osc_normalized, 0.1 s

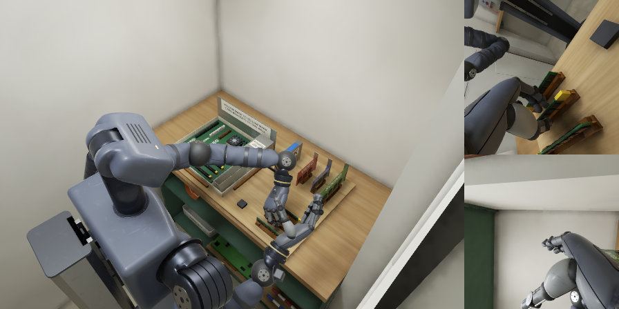R 422 -193 341, 44 58 68, 82 -56 -5, 96, tips 15 -12 123, 21 106 124, 4 106 125, -13 107 122, -28 104 102. L 493 -88 49, 6 -42 -90, 100 6 4, 16, tips 15 -31 124, 24 -62 125, 6 -62 125, -10 -40 66, -21 -39 60. Base. Camera -61 -488 1088, 45 53 -72, 75 -66 -2

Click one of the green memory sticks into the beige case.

[0.000, 0.000, 0.000, 0.000, 0.000, 0.000, -1.00, 0.000, 0.000, 0.000, 0.000, 0.000, 0.000, 0.000, 0.000, 0.000, 0.000, 0.000, 0.000, 0.000, 0.000, 0.000, 0.000, 0.000, 0.000, 0.000, 0.000, 0.000, 0.82, 0.000, -0.008, 0.000, 0.000, 0.014, 0.000, 0.000, 0.016, 0.001, 0.000, 0.000, 0.000, 0.000, 0.000, 0.000, 0.000, 0.000, 0.000]
